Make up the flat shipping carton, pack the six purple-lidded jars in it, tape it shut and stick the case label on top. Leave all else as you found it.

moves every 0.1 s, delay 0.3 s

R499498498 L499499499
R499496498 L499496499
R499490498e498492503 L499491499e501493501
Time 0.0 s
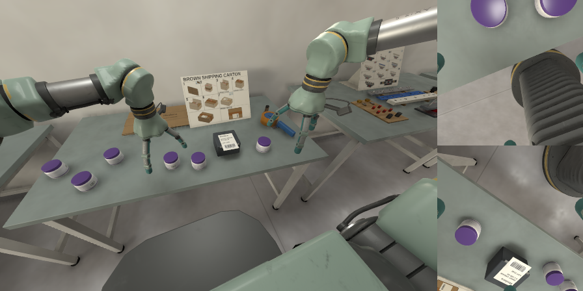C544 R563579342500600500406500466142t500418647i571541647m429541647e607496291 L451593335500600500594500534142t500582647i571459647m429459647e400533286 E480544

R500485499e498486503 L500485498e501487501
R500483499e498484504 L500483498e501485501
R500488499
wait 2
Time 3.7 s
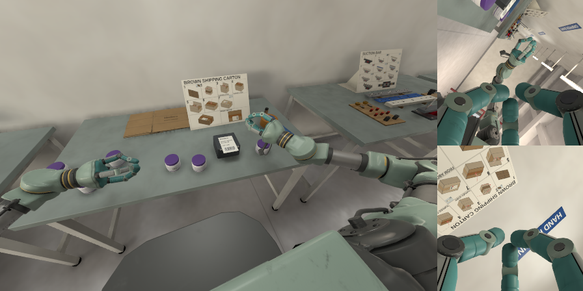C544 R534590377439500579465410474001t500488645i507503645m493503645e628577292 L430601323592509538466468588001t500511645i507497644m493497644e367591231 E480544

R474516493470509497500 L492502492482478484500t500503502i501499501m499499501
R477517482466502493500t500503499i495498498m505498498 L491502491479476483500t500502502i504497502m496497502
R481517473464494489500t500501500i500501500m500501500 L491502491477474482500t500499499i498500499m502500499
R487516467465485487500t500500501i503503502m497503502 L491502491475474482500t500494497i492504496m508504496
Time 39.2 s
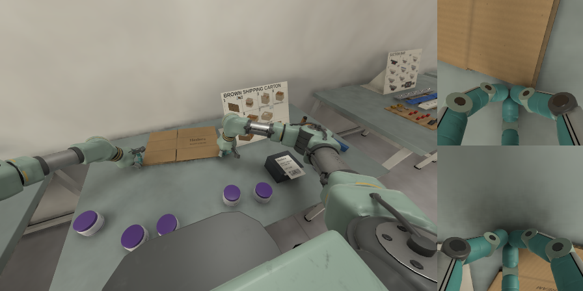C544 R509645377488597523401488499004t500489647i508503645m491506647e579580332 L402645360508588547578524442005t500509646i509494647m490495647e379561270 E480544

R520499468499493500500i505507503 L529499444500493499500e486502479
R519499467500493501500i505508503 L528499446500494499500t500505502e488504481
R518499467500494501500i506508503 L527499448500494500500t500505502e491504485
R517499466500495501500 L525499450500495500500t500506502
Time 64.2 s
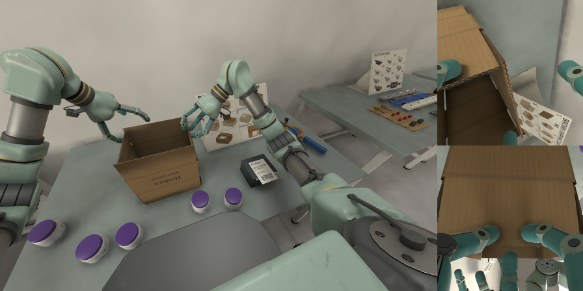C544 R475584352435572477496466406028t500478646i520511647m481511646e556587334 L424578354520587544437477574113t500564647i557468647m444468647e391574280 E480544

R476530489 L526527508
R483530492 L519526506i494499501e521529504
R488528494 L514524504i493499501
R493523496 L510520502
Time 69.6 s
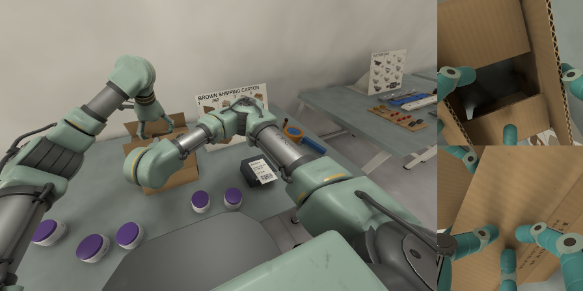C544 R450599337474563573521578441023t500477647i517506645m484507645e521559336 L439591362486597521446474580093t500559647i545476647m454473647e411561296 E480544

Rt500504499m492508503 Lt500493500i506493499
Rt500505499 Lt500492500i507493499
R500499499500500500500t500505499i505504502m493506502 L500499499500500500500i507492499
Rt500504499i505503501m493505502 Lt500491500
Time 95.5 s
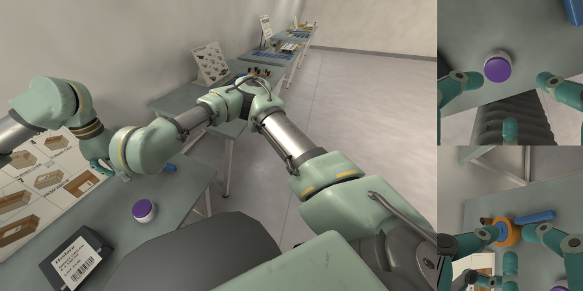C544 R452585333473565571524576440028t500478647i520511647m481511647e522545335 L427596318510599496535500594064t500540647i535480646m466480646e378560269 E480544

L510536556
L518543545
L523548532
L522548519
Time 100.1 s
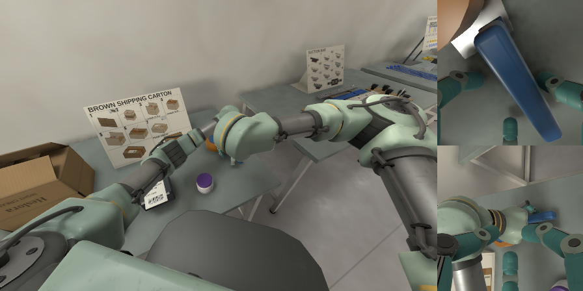C545 R521585342518565574485576437028t500478647i520511647m481511647e580544304 L517644366506599491582500558064t500540647i535480646m466480646e460593326 E514545

hold
Lt500499501
Lt500490503i496502502m504502502
Lt500468503i490503506m508505506
Lt500448495i485505508m513508508
Lt500443484i480507506m518511505
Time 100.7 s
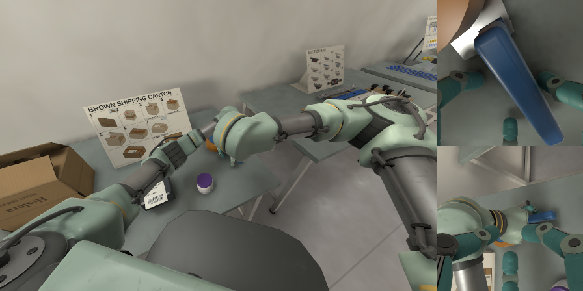C545 R521585342518565574485576437028t500478647i520511647m481511647e580544304 L517644366506599491582500558064t500540646i535480646m466480646e460594325 E514545

Lt500453480i485505503m512512503
Lt500462481i489506500m512513500
L499506496t500467483m513514499
Lt500469484i467524488m540534484
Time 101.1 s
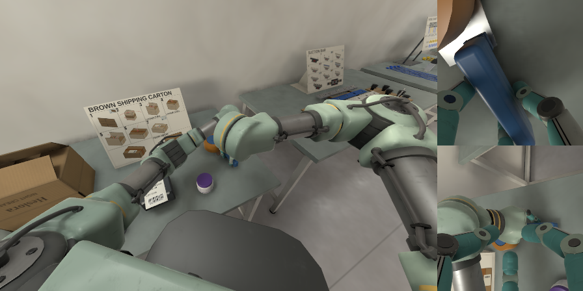C545 R521585342518565574486576437028t500478647i520511647m481511647e580545305 L517642367506600492582500557038t500509653i527480655m471474656e461593326 E514545

Lt500477486i436546433m566551431
Lt500488485i451538380m544542378
Lt500488483i488521371m503521372
Lt500476480i491506372m496507375
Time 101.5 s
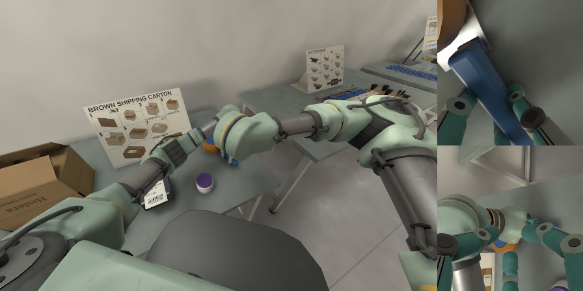C545 R521585342518565574485576437028t500478647i520511647m481511647e580545304 L517642367505600493582500557027t500507653i519477656m488475654e460593326 E514545

Lt500476486i490493376m494497381
Lt500475484i498477389m482495394
Lt500482489i510477414m476494401
Lt500494494i532477432m464479418
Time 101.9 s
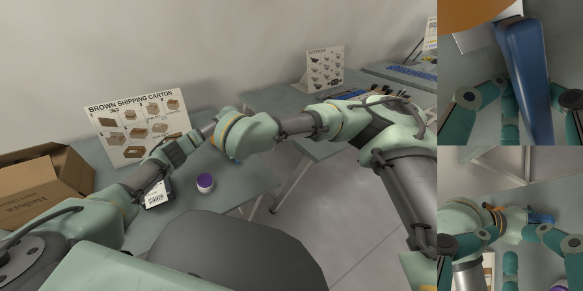C545 R521585342518565574486576437028t500478647i520511647m481511647e580545304 L517644366506599491582500558024t500524650i504521633m513504627e460594326 E514545

Lt500497497i539474431m459476420
Lt500496497i546471432m458474422
Lt500496497i548471432m458474424
L500489499i549472431
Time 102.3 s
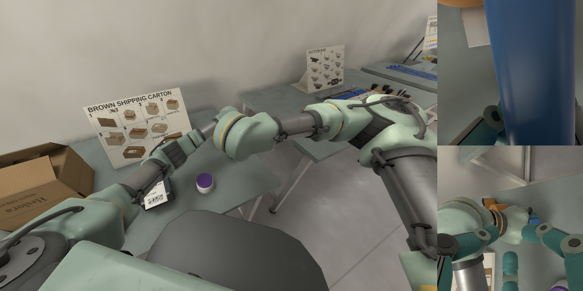C545 R521585342518565574486576437028t500478647i520511647m481511647e580544304 L517644366506599490582500557025t500503636i473520587m520513599e460594325 E514545

L500471499i550473431m457474426
R499495495 L500453497i552474431
R498488488 L499443495m457475427
R495480480 L498439491t500497500i553475430m457475427
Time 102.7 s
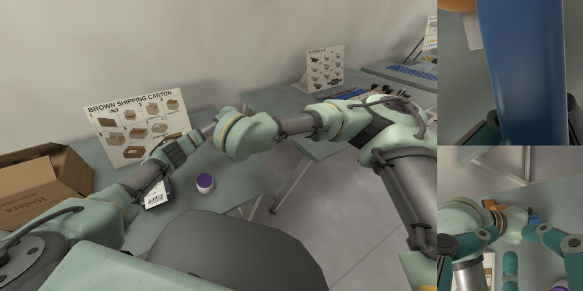C545 R521585342518565574486576437028t500478647i520511647m481511647e580544304 L517644366506599490582500557025t500501634i470521586m519512596e460594325 E514545

R494473473 L497435487
R493470470 L496430485i553476430m458475427
R493471470 L496426484t500497500
R494476475 L496424484t500497500i553475430e491445512
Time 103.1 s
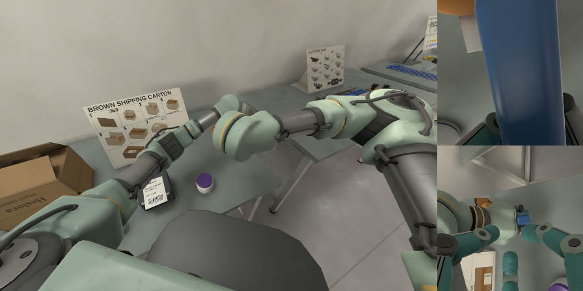C545 R520582339517565574485576437028t500478647i520511647m481511647e578537303 L516628365507599490582500558024t500499634i468519586m519510596e456583330 E514545

R496484483 L497422484i552475430m458474428e493438510
R499491491 L497422484t500497500e492433507
L497423484m459474428
L496427485t500496499
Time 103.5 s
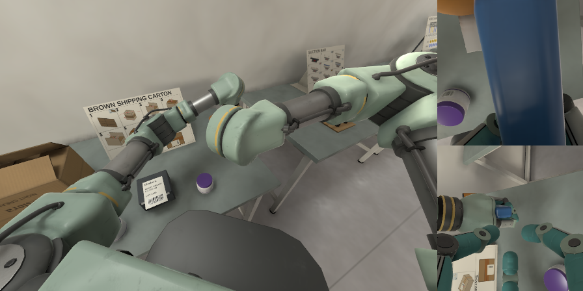C545 R518575332517565574486576437028t500478647i520511647m481511647e575525301 L516609361507599490582500558024t500499635i468519586m519510596e453571334 E514545

L497434485
L498448488i552475430m459473428
L499466492
Lt500494497i551474430
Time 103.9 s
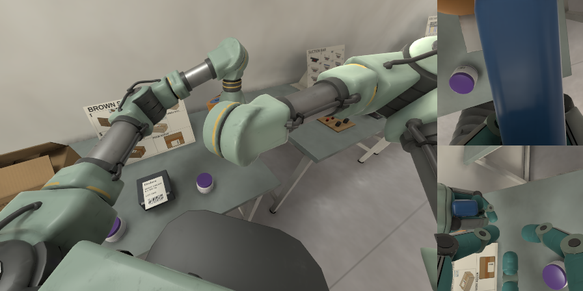C545 R518573330518565574485576437028t500478647i520511647m481511647e574522300 L514587357507599490582500558024t500499637i468520586m519511596e450551335 E514545

Lt500494498m460473429
Lt500495498
Lt500495498
Lm460472429
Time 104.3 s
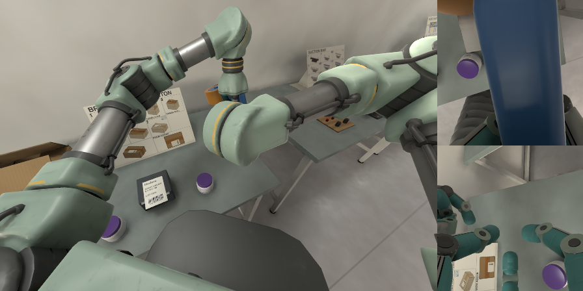C545 R518572330518565574486576437028t500478647i520511647m481511647e575522300 L514574354507599490582501558023t500500638i468520586m519511596e449540334 E514545

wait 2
R500498498
Li550473430
Lt500494497
R500498498 Lm461471429
Lt500493497
Lt500494497
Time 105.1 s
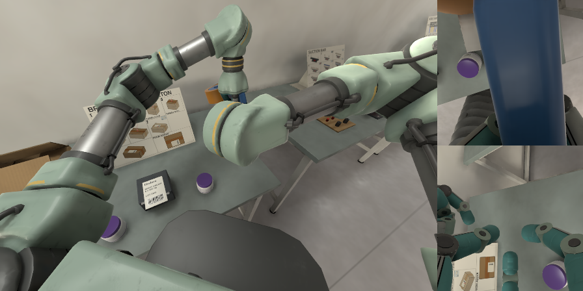C545 R518572330518565574485576437028t500478647i520511647m481511647e574522300 L514574354507599489582501558024t500500638i468520585m518511595e449540334 E514545

Lt500493496
hold
B497506507
B491517520
Lt500494497 B484531536
B477543550
Lt500493496i550472430 B472552561
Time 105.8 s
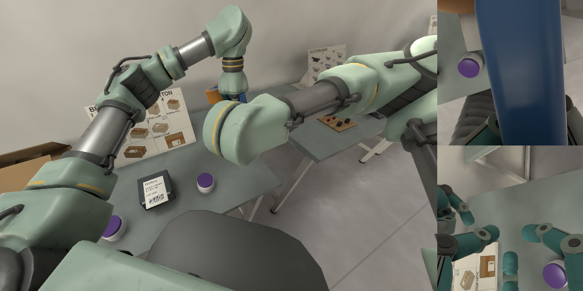C545 R517572330517565574485576437028t500478647i520511647m481511647e574522299 L513574354506599489582501557025t500499637i467520585m518512595e449540334 E514545

Lt500492496 B469557567
Lt500492497 B468557568
B470554564
B474547556
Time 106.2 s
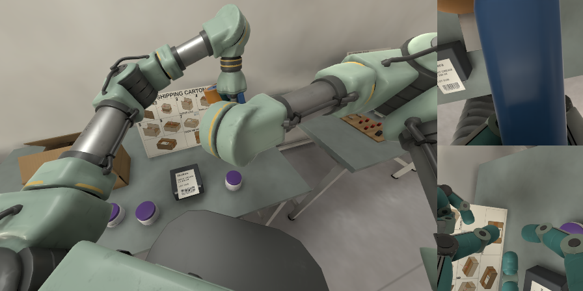C545 R517572329518565574486576437028t500478647i520511647m481511647e578521298 L513574354506599489582501558024t500500638i467520585m518512595e454539335 E514545

B481537544
B487524528
B495511514
B500510511
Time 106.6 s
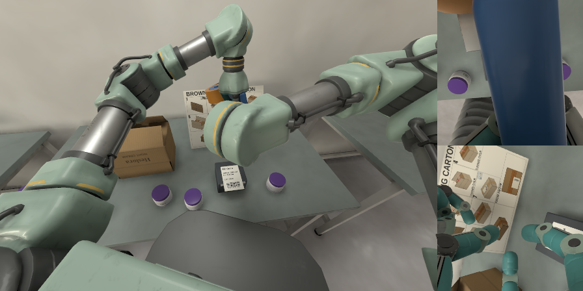C545 R519572329518565574486576437028t500478647i520511647m481511647e580522299 L515574354507599489582500558025t500501639i467520585m518512595e455539335 E514545

Li549471430 B503519520
Lt500491495 B503534533
L486497501 B503546546
B503556556
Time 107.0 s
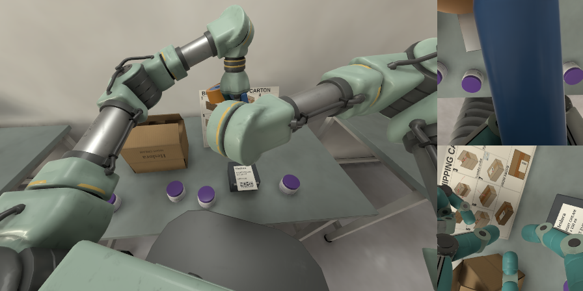C545 R519572330517565574485576437028t500478647i520511647m481511647e576523300 L515574354506599489582501558024t500500639i467520585m518512595e451540335 E514545

R492498498 Lt500492495 B504562563
Lt500492496 B504563564
B503560561
Lt500493496 B503554554
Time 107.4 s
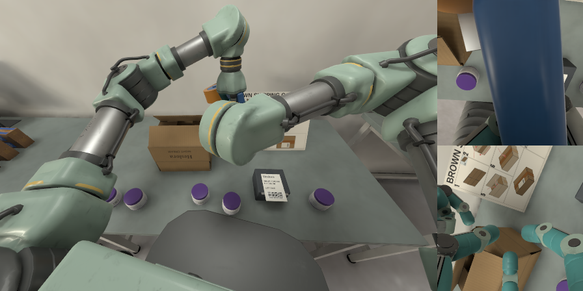C545 R517572330518565574486576437028t500478647i520511647m481511647e578522297 L512574354507599489582501558025t500499637i467521585m518512595e453540334 E514545

B503545546
B503533534
B501519520
Lt500492496
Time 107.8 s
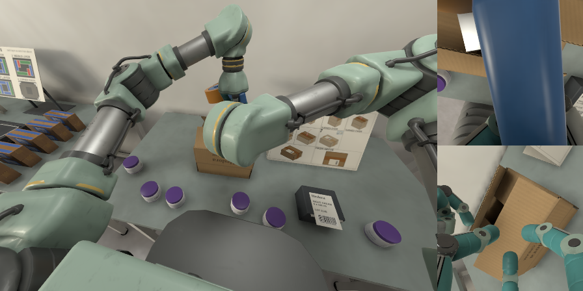C545 R518572329518565574486576437028t500478647i520511647m481511647e576521299 L514574354507599489582501558025t500499637i467521585m518512595e451539334 E514545

hold
hold
hold
Lt500491496
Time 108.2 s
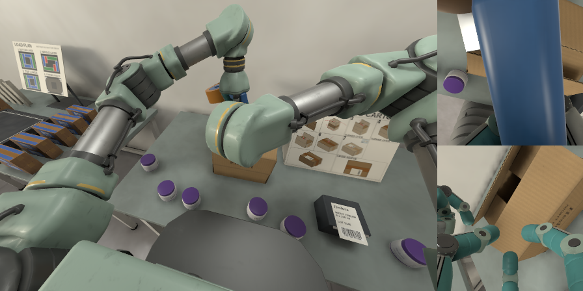C545 R519572329518565574485576437028t500478647i520511647m481511647e576522299 L515574354507599489582501558024t500500637i467521585m518512595e451539334 E514545

hold
hold
hold
hold
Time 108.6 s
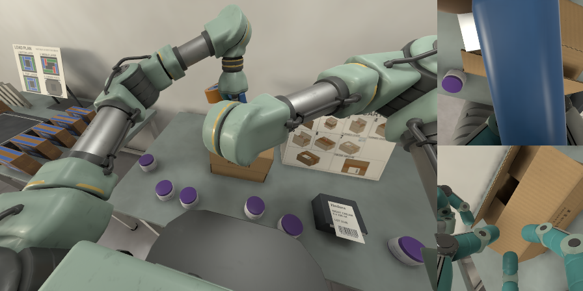C545 R518572330518565574485576437028t500478647i520511647m481511647e574522300 L514574354506599489582501558024t500500638i467521585m518512595e449540334 E514545

hold
hold
hold
R499500511502498500500t500501500m501499500 L488490504503496495500t500491495
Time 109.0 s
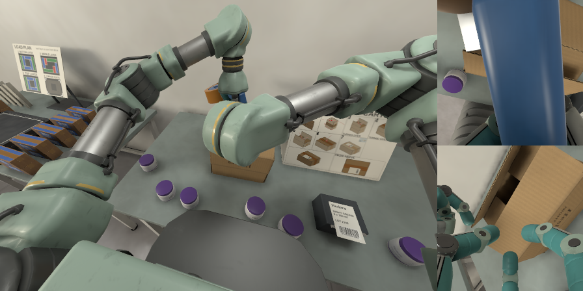C545 R518572330518565574485576437028t500478647i520511647m481511647e574522300 L514574354507599489582501558025t500499638i467521585m518512595e449540334 E514545

R499502524505495500500t500504498i495497498m506496497 L476481510506491490500m461471430
R499504539509491500500t500502500i498499500m502499500 L464472516509484483500t500492496
R498505549512488500500t500503499i496498499m504498499e524588512 L459468519511479478500t500493495
R498507555515485500500t500505498i494496497m506496497 L459468518511475473500
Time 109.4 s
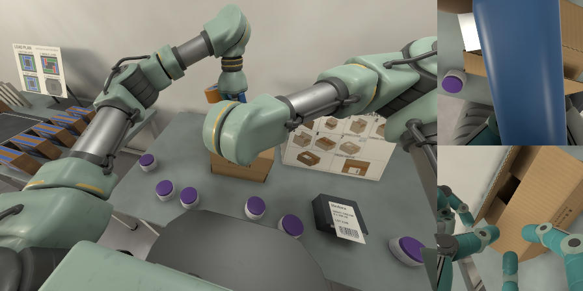C545 R518572331517565574486576437027t500479647i519511647m481511647e574522300 L513573355509599490581499559026t500498637i467521585m518512595e449540334 E514545

R500508558518484499500t500499500i501500500m499501500 L462471516510474471500t500492495
R502510558519485499500t500497501e523589492 L467474514508473470500t500492496
R502510556518486498500e521562489 L470477512506473469500t500492496
R501511549515489498500i501501501 L473478511504473469500
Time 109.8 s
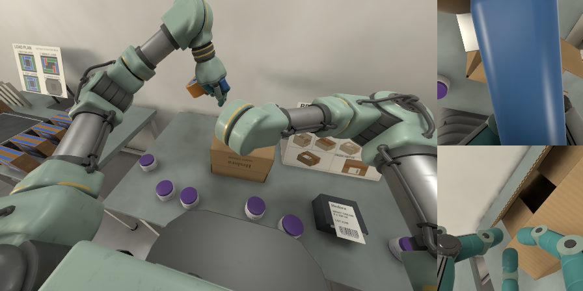C545 R516574346506556583493583444015t500484645i514508644m487507645e581543304 L502565361532595503564476573025t500499636i467521585m518512595e431544333 E514545

R499512540511491499500m499500501 L474480510503473469500
R499509526507495499500 L475481509501473469500m461471430
R499505513504497500500 L476482509500473469500e468541478
L478483508499473469500t500492495e471540477
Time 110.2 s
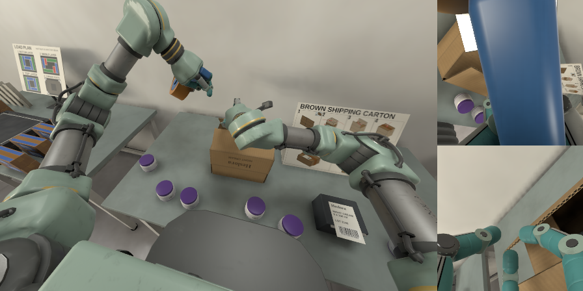C545 R516578364496542591501591458023t500480646i517510646m484510646e586566302 L493558366558579520529457585025t500498636i467521585m518511595e414555328 E514545

L479483508499474469500t500494497
L480484508499474469500t500494497
L480484508498474468500
L480484508498474468500
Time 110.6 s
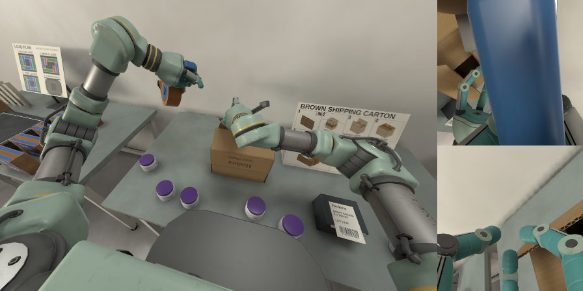C545 R516580369493538592503593462023t500480646i517510646m483510647e588569301 L486552370574553541483456588026t500497635i467521585m518511595e400569319 E514545

L480483507498474468500
L481483507498474469500i549470430e500534486
L481482508498474469500m461471430e510536492
L481482509499473469500
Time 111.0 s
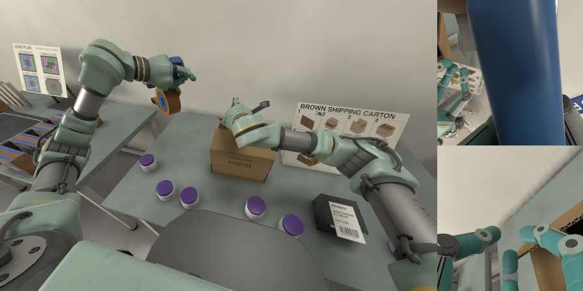C545 R516580369493538592503593462023t500480646i517510646m483510647e588569301 L480548373575532558450469581026t500497636i467521585m518512595e395577313 E514545

L479481510499473469500t500492495
L478480511500472470500t500492496
L476478511500473470500t500492496e542532510
L476478511501475473500e545527513
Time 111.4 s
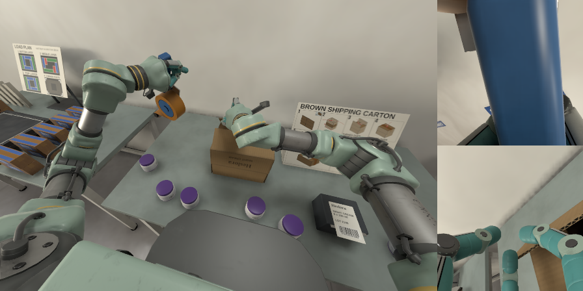C545 R516580369493538592503593463023t500480646i517510646m483510647e588569301 L474542377563510577423492564025t500499637i467521585m518512595e396588310 E514545

L478479511501478477500
L484485508501485485500
Lt500493496
L496494500500496497500t500492495
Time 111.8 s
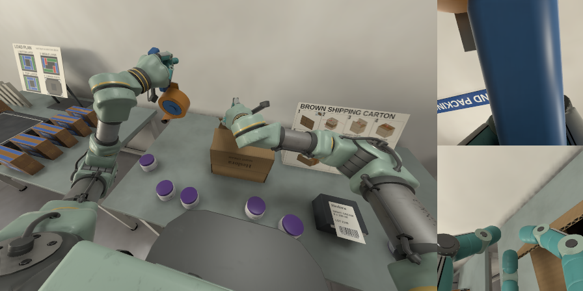C545 R516580369493538592503593463023t500480646i517510646m483510647e588569301 L466536381540494591411519541025t500499636i467521585m518512595e407598312 E514545

hold
Lt500494497
hold
hold
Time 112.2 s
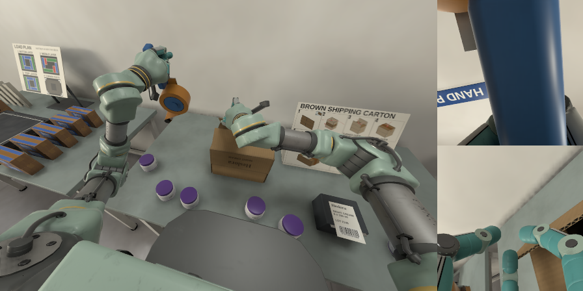C545 R516580369493538592503593462023t500480646i517510646m483510647e588569301 L462533383530490595409528532026t500498635i467521585m518512595e414600314 E514545

hold
R501499499 Lt500494497
R502499499 Li549470430
Lt500494497
Lm461471430
Lt500491495
Lt500491495
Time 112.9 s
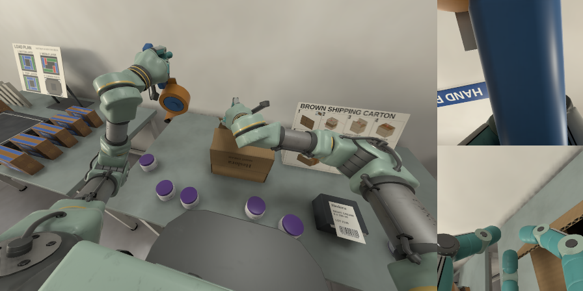C545 R516580369493538592503593463023t500480646i517510646m483510647e588569301 L462533383530490595409528531026t500498636i467521585m518512594e414600314 E514545

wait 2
R501498502500499500500 Lt500492496
R501499506500498500500 L503496498
R502508510500496500500 L511486496499501499500
R502518511501494500500 L522474493498502498500t500492495
R503523511501494500500 L534461491495504496500
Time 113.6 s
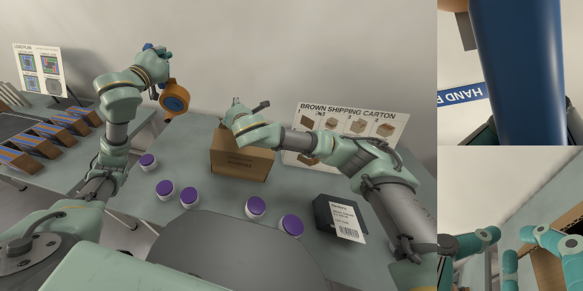C545 R516580369493538592503593462023t500480646i517510646m483510647e588569301 L462533383530490595409528531025t500499636i467521585m518512594e414600314 E514545

R504522510501494500500 L545454489494505495500t500493497
R504519510 L553452487492507494500e551450538
R504518509500496500500m500502500 L558454487491507494500e557448535
R503519507i501502501 L562458487490508495500m461472430e561449529
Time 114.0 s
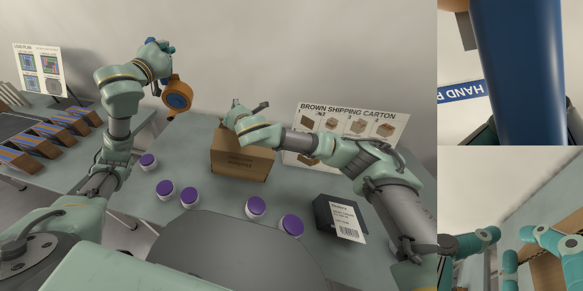C545 R516584373488537592505593463023t500480646i517509646m483509647e591570299 L467528382531490595410530532026t500497635i467521585m518512594e419596319 E514545

R503520505500496500500 L565463487489508495500
R503521504m500505500 L569469488489508495500
R502522502500496500500m500506500 L571475488489508495500
R502521500m500507501 L573482489488508496500
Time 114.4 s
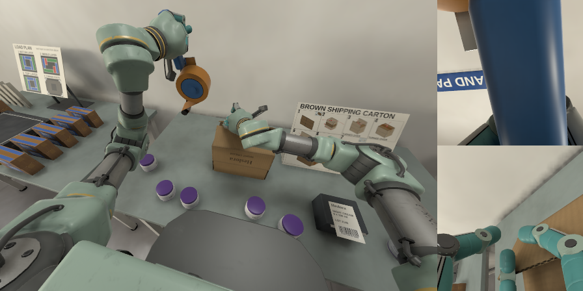C545 R517589376484537592506593464022t500480646i517509646m482506646e592572298 L483515379537496593415539536026t500498636i467521585m518512594e434581330 E514545

R502519499500497500500m500508501 L574486489488508497500t500492495e560471501
R502517498i500501500 L574491490488507498500t500492496
R501515498500498499500m501509501 L574494490489507499500t500492496
Rm502509501 L574496490489506499500t500492496
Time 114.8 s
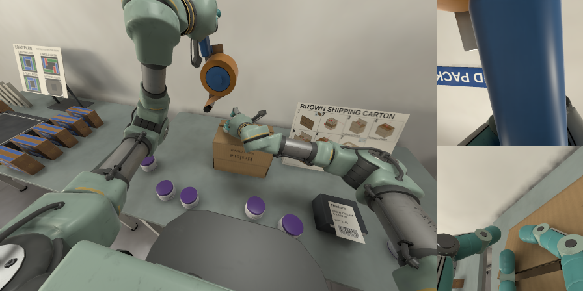C545 R517595377481537591507593464023t500480646i517510647m482506646e593575297 L504508376545504589420547538025t500499637i467521585m518512594e452568334 E514545

R501507499500499499500 L574497490490506500500
Rm503509501 L574497490491505501500
L574497490491504502500t500495497i552468441m457472438
Ri501502500 L574498491492503503500t500496497i552467444
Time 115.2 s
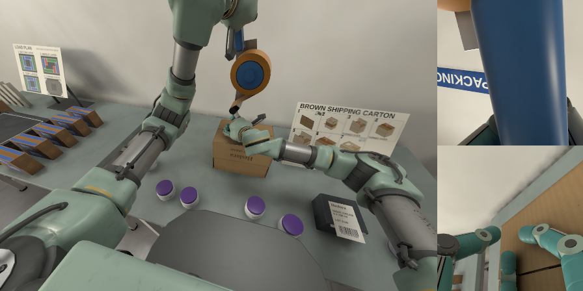C545 R517598377478537590508593464024t500480646i517509647m481508646e594577296 L527506374552514585424553538025t500499637i467521585m519512594e469561333 E514545

Rm504509501 L574498491493502504500
L574498491494501504500m456473440
Rm505510500 L574498490495500505500t500499500i553468444e536461477
Ri501503500 L575500490497500505500t500500501e529452477
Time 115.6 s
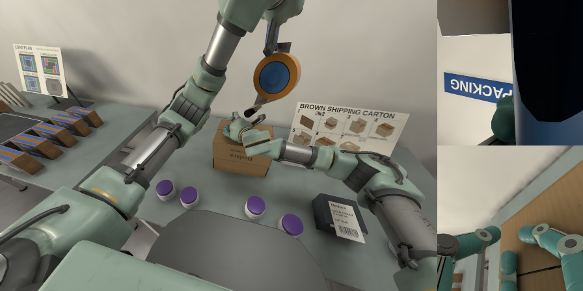C545 R517599377478537590508593464024t500480646i517509647m481509647e594577296 L549506371555522581425556536034t500493634i464523570m523512586e484553329 E514545

L573502491498499505500t500501501e527447474
Ri501502501 L571509493499498505500t500501501i553468443e529450469
L566517494500497504500t500502501e534461465
Rm503507500 L553531496501496504500t500503501
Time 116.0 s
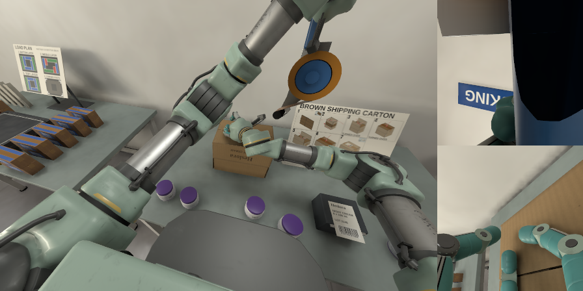C545 R516599377477537590508593464024t500480646i517510646m482509647e594577296 L573506368554528579423554534034t500493634i464523570m523512586e496543322 E514545

L537545499502496504500t500501499m457473440
L514558503502496504500t500501500
Rm502506500 L494565506502497504500t500501501
L478566507503497503500i554468443
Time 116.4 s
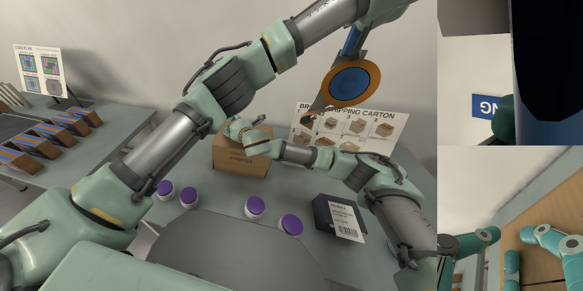C545 R517599377478537590508593464024t500480646i517511647m483511647e594577296 L596512366550530581419549532031t500497636i464523570m523512586e507531311 E514545

Ri501501500 L469566507503496503500t500501501m457473441
Rm501506500e499502500 L467564507503496502500t500501501i554469443e471553524
L468560506502496502500t500501500m457472441
Ri500501500m500506500 L471553505t500501500
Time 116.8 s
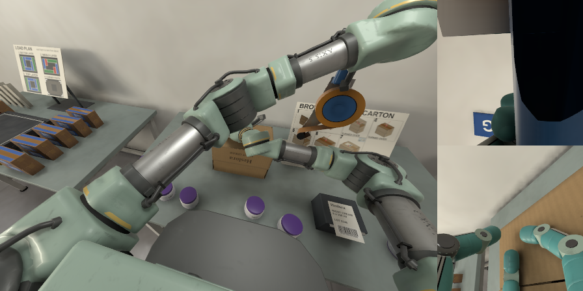C545 R516599377478537590508593464024t500480646i517511647m484511647e593577296 L596529368546528584417546531030t500498636i464523570m523512586e505542315 E514545

L475545504500499501500
Rm499506500 L482530502m458472441
Ri500500501m499505501 Lt500499499i555469442
hold
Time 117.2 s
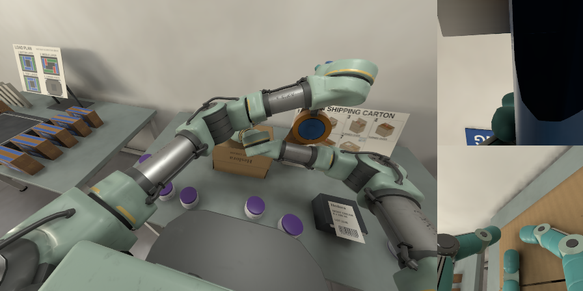C545 R517599377478537590508593464023t500480646i518510646m485511646e594577296 L587548370543525587415543529029t500500637i464523570m523512586e497558322 E514545

L497500500t500499499
Ri500501500 Lt500500501
Rm500506501 Lt500500501
hold
